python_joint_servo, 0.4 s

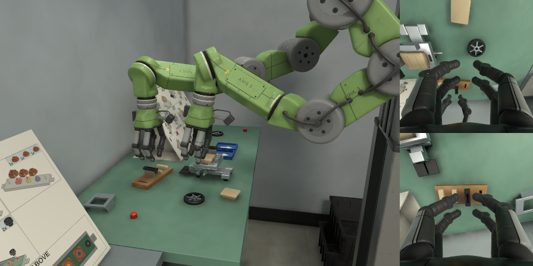R joints -31 41 19 39 137 124 83, 578 100 892, -1 -1 -100, 10 100 -1, 22, tips 18 -19 146, 18 19 147, -18 20 147, -18 -19 146. L joints -13 -42 77 81 48 -137 -26, 417 137 923, 16 2 -99, -1 100 2, 23, tips 19 20 147, 18 -20 147, -18 -20 147, -18 19 146. Torso joints 726. Base. Camera 119 918 1245, 32 -90 -29, -94 -34 -1
right.servo_j([-0.539, 0.715, 0.333, 0.678, 2.388, 2.159, 1.455])
right.gripper.move(0.022)
right.move_thumb(0.018, -0.019, 0.146)
right.move_index(0.018, 0.019, 0.147)
right.move_middle(-0.018, 0.020, 0.147)
right.move_ring(-0.018, -0.019, 0.146)
left.servo_j([-0.229, -0.739, 1.347, 1.416, 0.835, -2.384, -0.458])
left.gripper.move(0.023)
left.move_thumb(0.019, 0.020, 0.147)
left.move_index(0.018, -0.020, 0.147)
left.move_middle(-0.018, -0.020, 0.147)
left.move_ring(-0.018, 0.019, 0.146)
torso.move(0.726)
base.move(0.000, 0.000, 0.000)

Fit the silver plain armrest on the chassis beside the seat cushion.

right.servo_j([-0.543, 0.723, 0.316, 0.680, 2.410, 2.130, 1.477])
right.move_ring(-0.018, -0.019, 0.147)
left.servo_j([-0.221, -0.740, 1.324, 1.435, 0.816, -2.365, -0.479])
left.gripper.move(0.024)
